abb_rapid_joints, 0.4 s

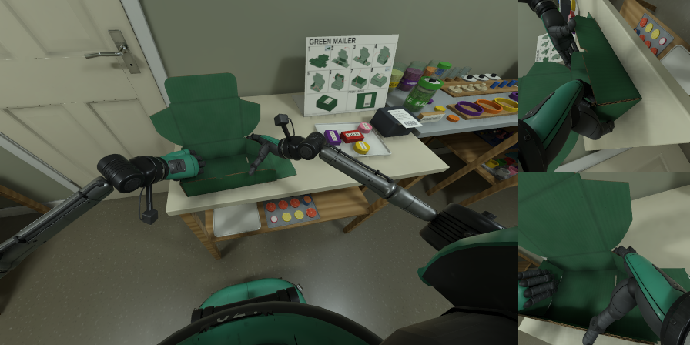R joints 33 46 -41 108 58 -40 65, 519 -57 55, -4 81 -59, 99 -6 -16, 96, tips 15 -37 106, 20 131 106, 4 130 108, -12 131 104, -31 125 83. L joints 34 51 -45 118 44 -49 -40, 510 128 32, 60 15 -79, -18 98 5, 30, tips 15 -24 124, 21 -69 126, 4 -70 125, -13 -66 121, -27 -66 109. Torso joints 233. Base. Head -11 45. Camera 136 -16 476, 59 -14 -79, -19 -98 3
T_ROB_R: MoveAbsJ [32.9,45.5,-41.1,107.9,58.1,-40.4,64.5], vmax, fine, tool0;
T_ROB_R: g_MoveTo 96.0;
T_ROB_R: Set_thumb [15.5,-36.8,105.7];
T_ROB_R: Set_index [20.5,130.8,106.1];
T_ROB_R: Set_middle [3.9,130.2,108.5];
T_ROB_R: Set_ring [-12.1,131.1,104.4];
T_ROB_R: Set_little [-31.0,125.1,83.3];
T_ROB_L: MoveAbsJ [34.2,51.4,-44.8,118.2,43.6,-48.6,-40.3], vmax, fine, tool0;
T_ROB_L: g_MoveTo 30.2;
T_ROB_L: Set_thumb [15.2,-24.4,124.3];
T_ROB_L: Set_index [20.7,-69.5,125.8];
T_ROB_L: Set_middle [4.2,-69.6,125.0];
T_ROB_L: Set_ring [-12.5,-65.6,121.5];
T_ROB_L: Set_little [-27.0,-66.4,109.4];
Set_torso [233.0];
Set_base [0.0,0.0,0.0];
Set_head [-11.1,44.9];

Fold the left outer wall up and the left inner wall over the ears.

T_ROB_R: MoveAbsJ [31.9,45.6,-41.4,108.1,57.2,-38.8,63.7], vmax, fine, tool0;
T_ROB_R: Set_thumb [5.2,-32.1,108.2];
T_ROB_R: Set_index [21.7,128.8,108.1];
T_ROB_R: Set_middle [4.0,130.3,108.4];
T_ROB_R: Set_ring [-12.8,131.0,105.0];
T_ROB_R: Set_little [-31.1,125.4,83.5];
T_ROB_L: MoveAbsJ [34.3,51.1,-44.8,118.0,43.1,-48.9,-40.0], vmax, fine, tool0;
T_ROB_L: g_MoveTo 28.8;
T_ROB_L: Set_thumb [15.3,-24.9,124.3];
T_ROB_L: Set_index [20.7,-67.7,125.3];
T_ROB_L: Set_middle [4.2,-69.7,124.9];
T_ROB_L: Set_ring [-12.5,-65.4,121.4];
T_ROB_L: Set_little [-27.1,-66.2,109.4];
Set_base [0.1,0.0,0.0];
